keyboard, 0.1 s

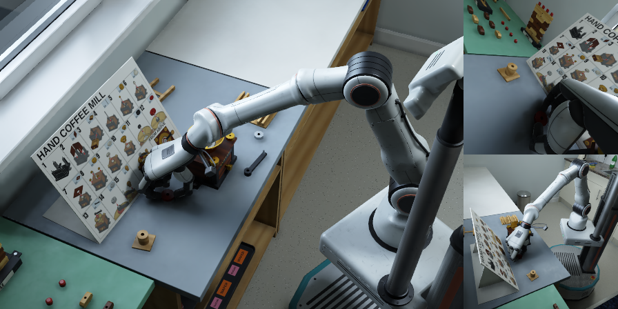R -186 1390 1094, -1 100 0, -100 -1 -9, 17, tips 24 39 154, 25 92 156, 9 62 98, -14 57 88, -30 57 79. Base. Camera 1389, 0 74 67, 100 1 0

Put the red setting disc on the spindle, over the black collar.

> x15 middle 0 0 -1 ring 0 1 -1 little -1 1 -2
